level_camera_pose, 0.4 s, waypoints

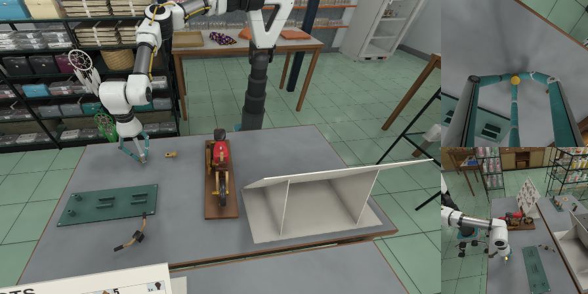R -322 596 547, 0 100 0, 99 0 11, 18, tips 0 -14 199, 15 8 199, -14 7 199. Base. Camera 1411, 0 69 72, 100 0 0
R420649387500600500599500511018t500500500i500500500m500500500 B500500500

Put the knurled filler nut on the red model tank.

R420646387500600500599500511003t500512496i483490493m517491493
